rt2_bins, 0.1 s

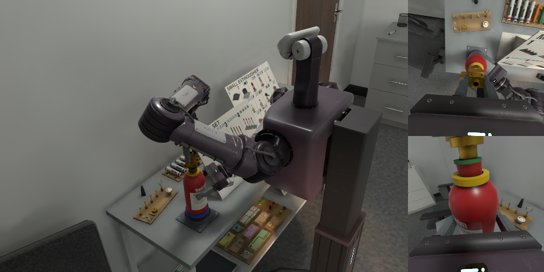R 401 153 149, 46 82 -34, 87 -49 0, 83. L 401 153 309, 1 0 -100, 4 -100 0, 32. Base. Camera -350 924 1084, 56 -63 -54, -77 -63 -7

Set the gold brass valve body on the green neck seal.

0 128 128 128 128 128 128 77 128 128 127 128 129 128 254 128 128 128
